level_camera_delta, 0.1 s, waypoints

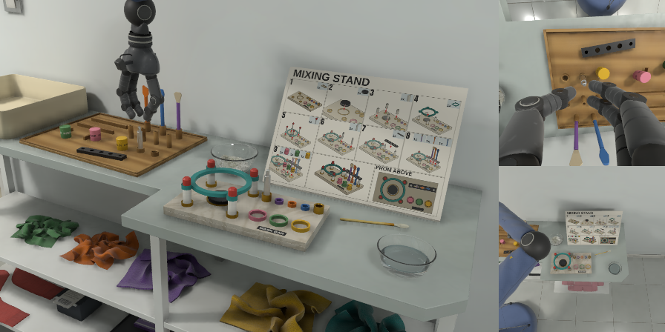R -278 393 1259, -5 100 3, -83 -6 56, 20, tips 0 -22 176, 15 21 178, -15 21 178. Base. Camera 518, 1 40 92, 100 -3 0

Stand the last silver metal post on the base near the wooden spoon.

R491538501500499500501t500500500i500501501m500500501 B500500500
